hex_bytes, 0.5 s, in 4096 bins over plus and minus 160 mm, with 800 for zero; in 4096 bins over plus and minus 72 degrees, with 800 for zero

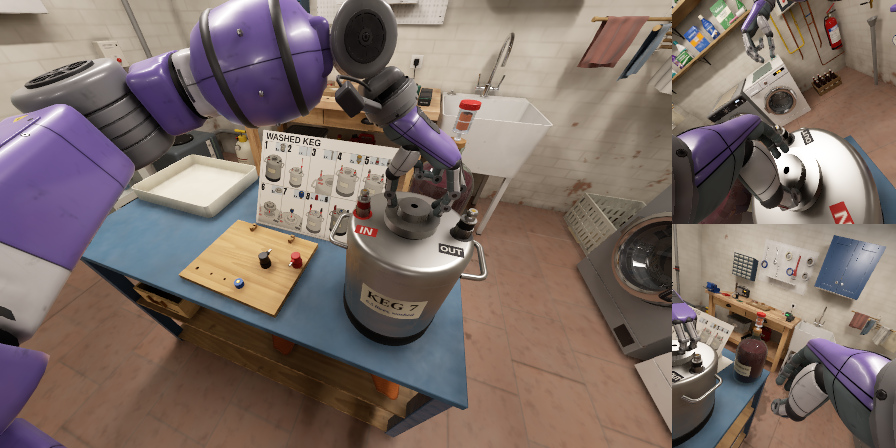R 405 129 137, -25 93 26, 21 -21 95, 20, tips 15 29 125, 24 64 125, 6 64 125, -10 40 66. L 126 215 282, 0 100 0, -98 0 20, 53, tips 15 -12 124, 23 -81 125, 6 -80 125, -10 -40 66. Base. Head 18 43. Camera 521, 0 68 74, 100 0 0

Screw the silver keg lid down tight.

800800800800800800CAC8008008008008008008008008008008008008167FA8017FB80A220722800800800800800800800800800800800800800800800800800
